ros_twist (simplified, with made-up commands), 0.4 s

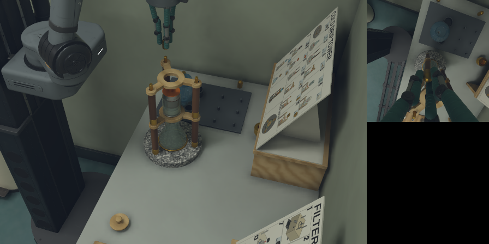R 358 149 1116, 0 1 -100, 48 88 1, 19. Camera 726 -842 1852, -21 67 -72, 95 30 0

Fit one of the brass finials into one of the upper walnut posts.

twist: {linear: {x: 0.178, y: -0.120, z: 0.065}, angular: {x: 0.00, y: 0.00, z: 0.00}}
gripper: {position: 0.013}
